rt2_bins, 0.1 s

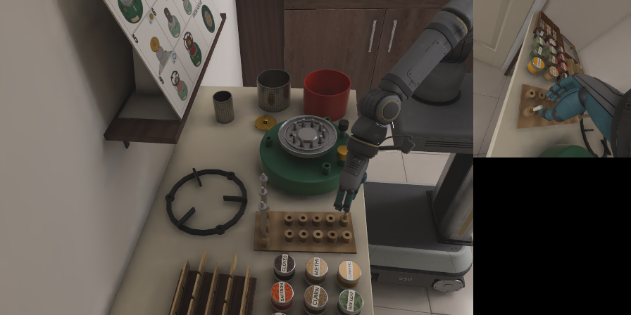R 324 466 94, 0 0 -100, 50 87 0, 24, tips 13 21 105, 20 58 105, 5 58 105. Base. Camera 427 1001 775, 17 -68 -71, -98 -16 -9

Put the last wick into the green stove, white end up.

0 127 128 124 128 128 128 214 128 128 128 128 128 128 128 128 128 128 128 128
